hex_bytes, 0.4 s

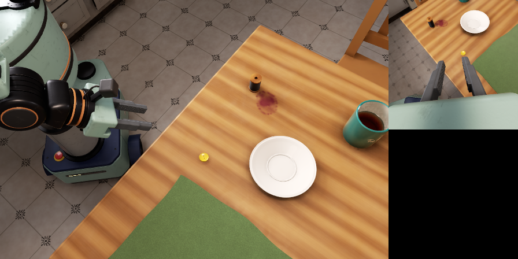R -128 556 304, 74 65 18, 31 -9 -95, 32. Camera 727, -6 89 44, 100 7 0

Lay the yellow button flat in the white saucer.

7A68A3B4668C621AA6982
